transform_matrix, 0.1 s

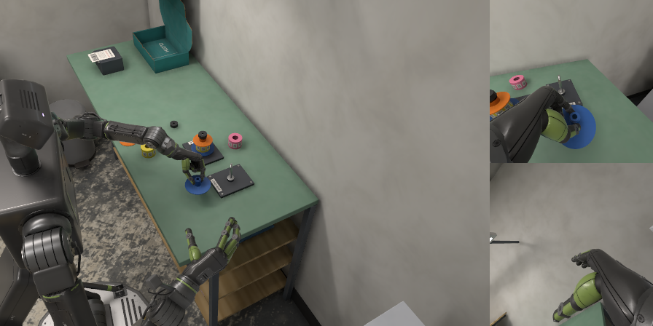R 417 -285 408, 33 94 3, 86 -32 40, 96, tips 15 -12 123, 21 106 124, 4 106 125, -13 107 122, -28 104 102. L 506 152 89, 9 -55 -83, -98 -17 0, 8, tips 15 -29 124, 16 -60 126, 7 -44 67, -9 -40 59, -21 -40 54. Base. Camera 228 -889 1301, 28 63 -72, 94 -35 6
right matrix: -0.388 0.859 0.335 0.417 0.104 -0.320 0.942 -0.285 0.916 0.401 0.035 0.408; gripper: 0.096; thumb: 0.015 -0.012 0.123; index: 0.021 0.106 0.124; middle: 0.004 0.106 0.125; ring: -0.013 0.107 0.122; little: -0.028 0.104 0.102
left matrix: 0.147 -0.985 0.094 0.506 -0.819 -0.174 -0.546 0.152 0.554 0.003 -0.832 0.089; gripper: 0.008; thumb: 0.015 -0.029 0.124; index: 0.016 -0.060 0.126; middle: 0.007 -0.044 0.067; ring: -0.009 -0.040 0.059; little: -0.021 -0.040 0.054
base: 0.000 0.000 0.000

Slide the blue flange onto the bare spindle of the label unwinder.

right matrix: -0.389 0.858 0.335 0.417 0.103 -0.320 0.942 -0.285 0.915 0.401 0.036 0.408
left matrix: 0.274 -0.945 0.178 0.536 -0.787 -0.326 -0.524 0.159 0.554 0.004 -0.833 0.121; gripper: 0.000; thumb: 0.017 -0.047 0.119; index: 0.019 -0.042 0.119; middle: 0.007 -0.044 0.064; ring: -0.010 -0.041 0.057; little: -0.021 -0.041 0.052
